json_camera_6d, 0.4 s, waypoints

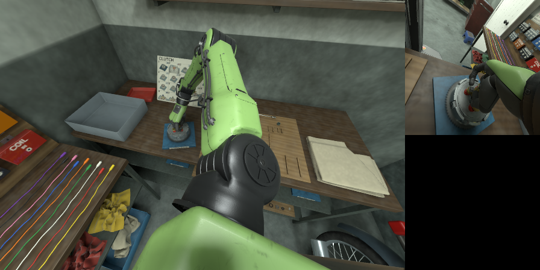R -121 -42 753, 0 58 81, -58 67 -47, 1, tips 9 35 105, 26 58 108, 7 44 70, -10 41 62. Base. Head -66 52. Camera 663, 0 -61 -79
{"arm": {"position": [-0.121, -0.042, 0.753], "rotation": [0.817, 0.467, -0.339, -0.577, 0.666, -0.473], "gripper": 0.001, "thumb": [0.009, 0.035, 0.105], "index": [0.026, 0.058, 0.108], "middle": [0.007, 0.044, 0.070], "ring": [-0.010, 0.041, 0.062]}, "base": [0.000, 0.000, 0.000], "head": [-1.153, 0.909]}

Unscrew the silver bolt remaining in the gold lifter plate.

{"arm": {"position": [-0.121, -0.042, 0.753], "rotation": [0.816, 0.467, -0.339, -0.578, 0.665, -0.473], "gripper": 0.000, "thumb": [0.019, 0.038, 0.104], "index": [0.019, 0.055, 0.107], "middle": [0.007, 0.044, 0.070], "ring": [-0.010, 0.041, 0.063]}, "base": [0.000, 0.000, 0.001], "head": [-1.152, 0.909]}
